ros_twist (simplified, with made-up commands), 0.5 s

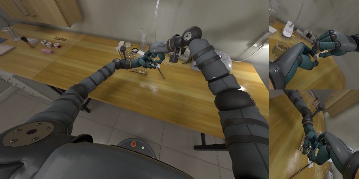R 565 54 880, 24 10 -97, 17 98 14, 11, tips 17 28 107, 17 66 108, 6 43 74, -10 40 66, -21 39 59. L 558 38 858, -17 -98 -14, -99 17 1, 3, tips 15 -33 124, 16 -57 126, 6 -44 72, -10 -40 65, -21 -39 58. Camera 124 23 1222, 53 17 -83, 31 -95 0

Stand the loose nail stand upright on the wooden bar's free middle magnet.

right_twist: {linear: {x: -0.018, y: -0.099, z: 0.092}, angular: {x: 0.00, y: 0.00, z: 0.00}}
right_gripper: {position: 0.012}
right_thumb: {thumb_x: 0.000, thumb_y: 0.000, thumb_z: 0.000}
right_index: {index_x: 0.000, index_y: 0.000, index_z: 0.000}
right_middle: {middle_x: 0.000, middle_y: 0.000, middle_z: 0.000}
right_ring: {ring_x: 0.000, ring_y: 0.000, ring_z: 0.000}
right_little: {little_x: 0.000, little_y: 0.000, little_z: 0.000}
left_twist: {linear: {x: 0.008, y: 0.035, z: 0.000}, angular: {x: 0.18, y: -0.02, z: 0.02}}
left_gripper: {position: 0.001}
left_thumb: {thumb_x: 0.000, thumb_y: 0.000, thumb_z: 0.000}
left_index: {index_x: 0.000, index_y: 0.000, index_z: 0.000}
left_middle: {middle_x: 0.000, middle_y: 0.000, middle_z: 0.000}
left_ring: {ring_x: 0.000, ring_y: 0.000, ring_z: 0.000}
left_little: {little_x: 0.000, little_y: 0.000, little_z: 0.000}
